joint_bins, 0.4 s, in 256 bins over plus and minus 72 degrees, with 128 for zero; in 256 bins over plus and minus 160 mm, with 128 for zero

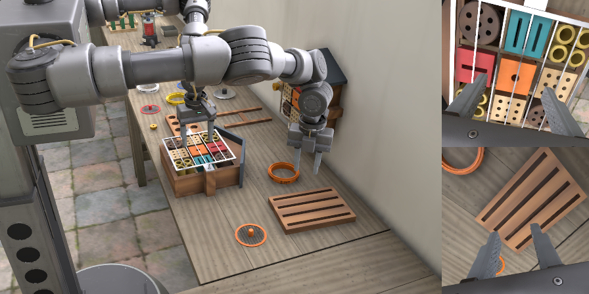R joints 97 8 -128 55 -62 26 -97, 662 -196 946, 0 0 -100, 85 -52 0, 40. L joints 95 3 -113 112 -68 -4 113, 407 44 928, 0 0 -100, -99 -11 0, 72. Torso joints 799. Base. Camera 231 -1013 1585, 19 82 -54, 97 -23 0

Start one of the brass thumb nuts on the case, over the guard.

128 128 128 128 128 128 128 93 131 129 131 130 127 132 129 168 128 128 128 128
